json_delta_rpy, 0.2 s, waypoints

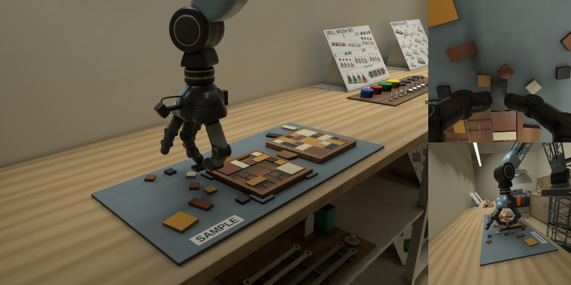R 779 149 63, 1 0 -100, 92 -39 1, 14, tips 0 -22 158, 30 116 164, 0 16 160, -30 116 164. Camera 378 738 376, 50 -79 -35, -85 -52 -3

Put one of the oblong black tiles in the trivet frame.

{"arm": {"position": {"x": -9.0, "y": -53.2, "z": -0.2}, "rotation": {"roll": 0.0, "pitch": 0.0, "yaw": 2.0}, "grip": 0.00, "thumb": {"thumb_x": 0.0, "thumb_y": 1.9, "thumb_z": -0.8}, "index": {"index_x": 0.0, "index_y": -0.1, "index_z": 0.1}, "middle": {"middle_x": 0.0, "middle_y": -2.9, "middle_z": -1.2}, "ring": {"ring_x": 0.0, "ring_y": -0.4, "ring_z": 0.3}}}
